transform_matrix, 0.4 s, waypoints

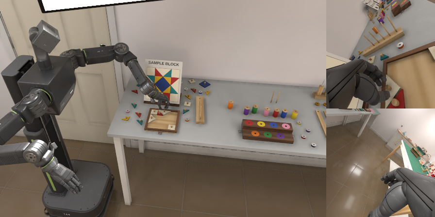R 356 -522 219, 0 0 -100, 98 -21 0, 81, tips 13 -10 103, 18 89 104, 3 90 105, -11 90 102, -24 88 86. L 628 205 52, 0 0 -100, -86 -50 0, 18, tips 13 -24 104, 21 -54 105, 5 -54 105, -8 -35 51, -18 -34 46. Base. Camera 845 -1132 1200, -12 75 -65, 99 15 -1
right matrix: 0.206 0.979 -0.001 0.356 0.979 -0.206 0.002 -0.522 0.001 -0.002 -1.000 0.219; gripper: 0.081; thumb: 0.013 -0.010 0.103; index: 0.018 0.089 0.104; middle: 0.003 0.090 0.105; ring: -0.011 0.090 0.102; little: -0.024 0.088 0.086
left matrix: 0.503 -0.864 0.004 0.628 -0.864 -0.503 0.001 0.205 0.001 -0.004 -1.000 0.052; gripper: 0.018; thumb: 0.013 -0.024 0.104; index: 0.021 -0.054 0.105; middle: 0.005 -0.054 0.105; ring: -0.008 -0.035 0.051; little: -0.018 -0.034 0.046
base: 0.000 0.000 0.000

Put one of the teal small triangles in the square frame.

right matrix: 0.206 0.979 -0.001 0.356 0.979 -0.206 0.000 -0.522 0.000 -0.001 -1.000 0.219
left matrix: 0.068 -0.998 0.002 0.540 -0.998 -0.068 -0.001 0.138 0.001 -0.002 -1.000 0.079; gripper: 0.017; thumb: 0.013 -0.025 0.104; index: 0.020 -0.054 0.105; ring: -0.008 -0.033 0.055; little: -0.018 -0.032 0.050
